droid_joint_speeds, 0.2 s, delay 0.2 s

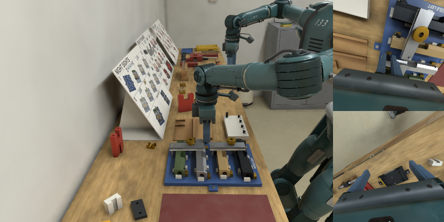R joints 116 71 -118 117 -85 83 -129, 390 -330 123, 0 0 -100, 15 99 0, 110. L joints 91 52 -104 102 -92 78 -122, 460 250 49, 0 1 -100, -13 99 1, 14. Torso joints 411. Base. Camera 387 1066 510, 22 -89 -41, -98 -21 -6

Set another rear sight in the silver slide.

[0.00, 0.00, 0.00, 0.00, 0.00, 0.00, 0.00, 0.00, 0.00, 0.00, 0.00, 0.00, 0.00, 0.00, 0.00, 0.74, 0.000, 0.000, 0.000, 0.00]
